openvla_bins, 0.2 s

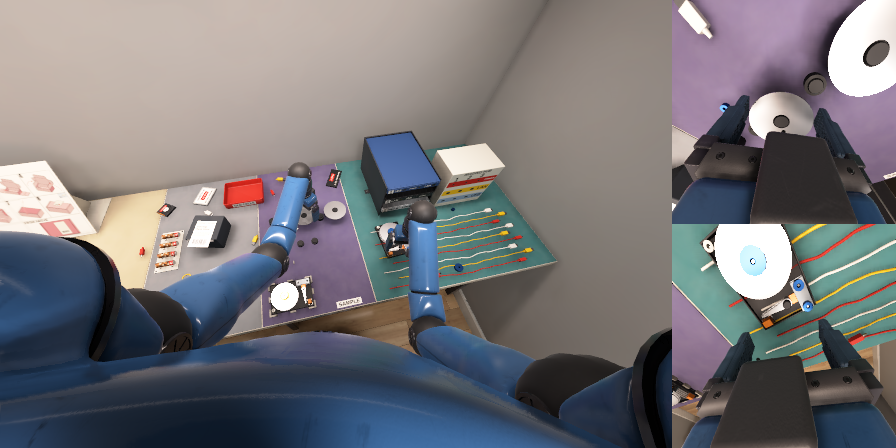R 243 87 826, -1 52 85, 100 5 -3, 94. L -122 -52 939, 0 52 86, 76 56 -34, 94. Base. Camera 821, 0 -53 -85

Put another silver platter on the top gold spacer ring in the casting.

128 128 128 128 128 128 255 128 128 128 129 128 128 228 128 128 128
